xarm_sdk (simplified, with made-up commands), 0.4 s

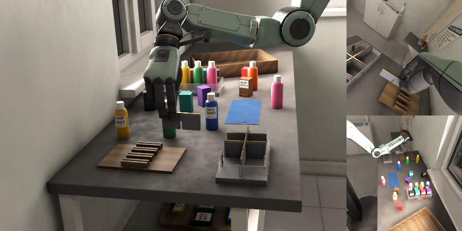R 597 312 127, 1 2 -100, 10 99 2, 0, tips 20 47 148, 30 65 150, 8 65 150, -13 50 68. Base. Camera 393 1310 482, 18 -92 -34, -98 -17 -6
arm.set_servo_cartesian([597.4, 311.6, 127.3, 178.8, 0.3, 174.4])
arm.set_gripper_position(0)
arm.move_thumb(19.7, 46.8, 148.2)
arm.move_index(30.2, 64.7, 150.1)
arm.move_middle(8.3, 65.0, 149.6)
arm.move_ring(-13.4, 50.3, 68.0)
base.move(0.0, 0.0, 0.0)

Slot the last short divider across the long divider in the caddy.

arm.set_servo_cartesian([510.7, 354.1, 125.6, 177.6, -0.3, 175.6])
arm.move_thumb(20.6, 54.4, 145.5)
arm.move_index(29.4, 60.6, 148.7)
arm.move_middle(8.0, 61.7, 148.3)
arm.move_ring(-13.4, 52.3, 67.2)
